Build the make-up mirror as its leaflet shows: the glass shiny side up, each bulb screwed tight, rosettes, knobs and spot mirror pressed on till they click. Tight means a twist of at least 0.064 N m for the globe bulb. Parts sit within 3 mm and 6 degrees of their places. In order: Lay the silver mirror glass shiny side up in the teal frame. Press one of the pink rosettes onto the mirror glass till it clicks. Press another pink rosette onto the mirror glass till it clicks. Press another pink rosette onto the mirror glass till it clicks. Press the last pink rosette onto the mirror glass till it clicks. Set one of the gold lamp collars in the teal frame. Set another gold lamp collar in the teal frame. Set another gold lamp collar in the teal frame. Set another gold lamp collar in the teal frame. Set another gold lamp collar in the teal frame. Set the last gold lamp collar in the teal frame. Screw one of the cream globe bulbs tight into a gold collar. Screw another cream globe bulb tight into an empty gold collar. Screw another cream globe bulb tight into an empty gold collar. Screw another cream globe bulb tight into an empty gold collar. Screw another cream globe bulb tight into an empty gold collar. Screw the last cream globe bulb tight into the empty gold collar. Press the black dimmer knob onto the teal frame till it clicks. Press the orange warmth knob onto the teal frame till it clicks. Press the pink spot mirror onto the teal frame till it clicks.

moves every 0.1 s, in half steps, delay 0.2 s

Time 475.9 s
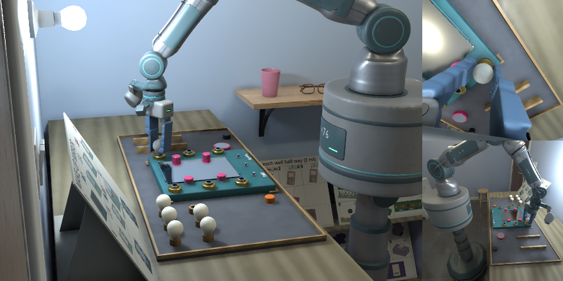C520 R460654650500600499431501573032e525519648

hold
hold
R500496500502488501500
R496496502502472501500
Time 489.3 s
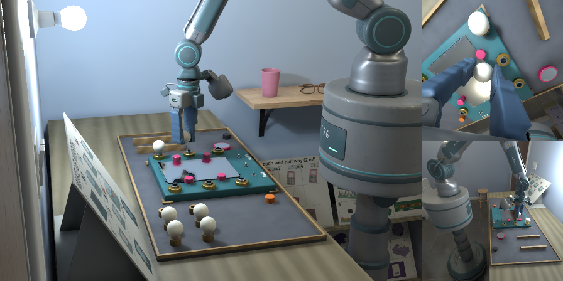C520 R485645648500600499555501584033e536500647

R505502512502486501500
hold
R501498498
hold
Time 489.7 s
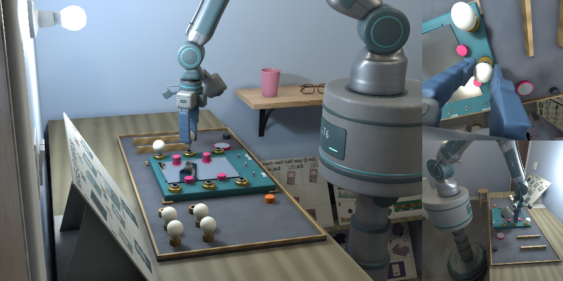C520 R486648657500600500532500595033e535502653

hold
hold
R503496497
R504496495
R504498495
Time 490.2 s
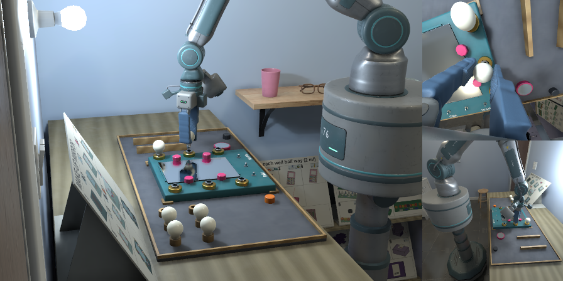C520 R486648657500600500532500595033e535502653

hold
hold
hold
hold
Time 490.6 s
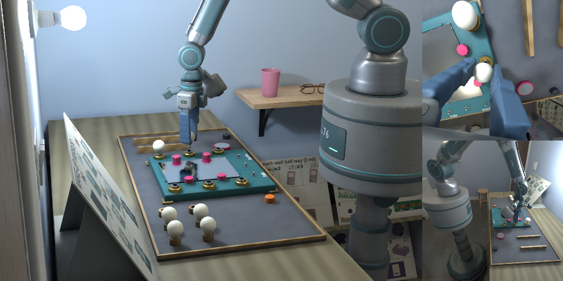C520 R486648657500600500532500595033e535502652

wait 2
R503500500
R504504498
R504506498498500499500
R503508497
R501510498
R503510500
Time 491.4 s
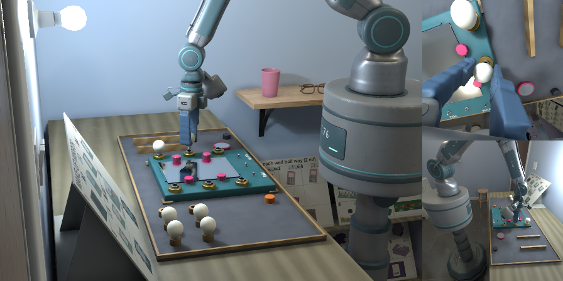C520 R487649657500600500532500595033e535502652

R503508500
R503506500
hold
hold
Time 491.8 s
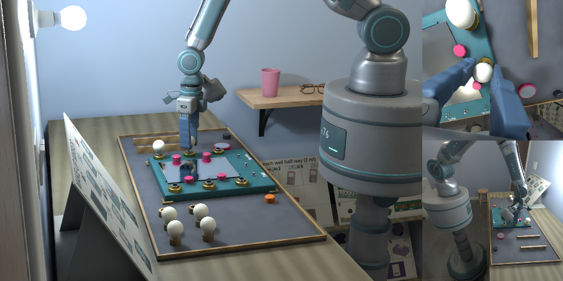C520 R487652657500600500532500595033e533504653

R507502498500530500500
R509502495500562500500
R512502492500588500500
R513502487500604500500
